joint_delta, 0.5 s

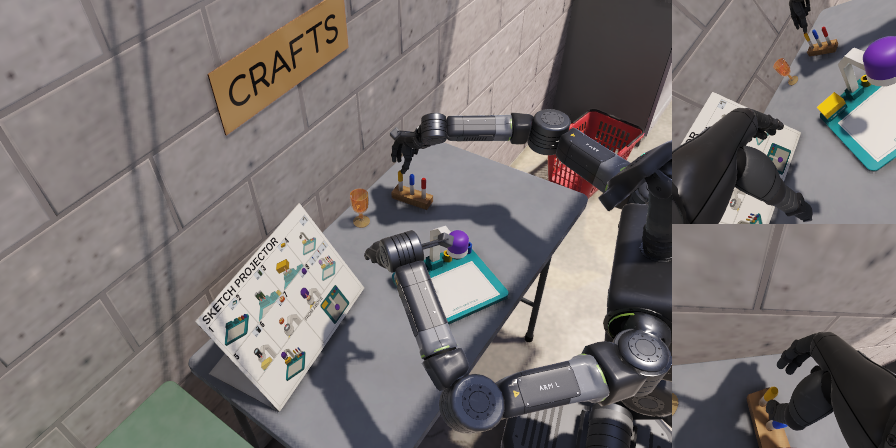R joints 103 39 -90 61 58 -71 83, 728 -362 131, 20 16 -97, 63 -78 0, 43, tips 15 18 124, 23 76 125, 6 76 125, -10 40 66, -22 39 59. L joints 104 41 -68 89 94 -78 -1, 563 142 242, 0 0 -100, -64 77 0, 96, tips 15 12 123, 21 -106 124, 4 -106 125, -13 -107 122, -28 -104 102. Torso joints 188. Base. Camera 239 937 1277, 35 -62 -70, -91 -40 -10

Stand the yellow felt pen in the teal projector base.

R491502484507498517518490t500505500i500495500m500495500r500500500l500500500 L502499500499500499500500 T499 B500500500
